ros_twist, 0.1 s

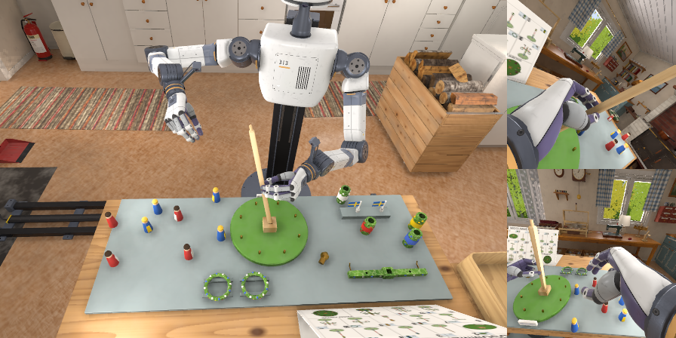R 540 -266 314, 29 60 -74, 94 -3 35, 36, tips 15 21 125, 23 72 126, 6 73 126, -10 40 66, -21 39 60. L 618 -33 211, 24 -96 -13, -96 -22 -16, 9, tips 14 -34 124, 24 -58 126, 6 -59 125, -10 -42 56, -22 -42 51. Base. Camera 1194 5 891, -68 -9 -72, -18 98 4

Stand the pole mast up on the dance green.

right_twist: {linear: {x: 0.000, y: 0.000, z: 0.000}, angular: {x: 0.00, y: 0.00, z: 0.00}}
right_gripper: {position: 0.036}
right_thumb: {thumb_x: 0.000, thumb_y: 0.000, thumb_z: 0.000}
right_index: {index_x: 0.000, index_y: 0.000, index_z: 0.000}
right_middle: {middle_x: 0.000, middle_y: 0.000, middle_z: 0.000}
right_ring: {ring_x: 0.000, ring_y: 0.000, ring_z: 0.000}
right_little: {little_x: 0.000, little_y: 0.000, little_z: 0.000}
left_twist: {linear: {x: 0.023, y: 0.039, z: 0.004}, angular: {x: -0.25, y: 0.09, z: 0.00}}
left_gripper: {position: 0.000}
left_thumb: {thumb_x: 0.014, thumb_y: 0.006, thumb_z: 0.012}
left_index: {index_x: 0.000, index_y: 0.000, index_z: 0.000}
left_middle: {middle_x: 0.000, middle_y: 0.000, middle_z: 0.000}
left_ring: {ring_x: 0.005, ring_y: -0.015, ring_z: -0.016}
left_little: {little_x: 0.000, little_y: 0.000, little_z: 0.000}
cmd_vel: {linear: {x: 0.000, y: 0.000}, angular: {z: 0.00}}
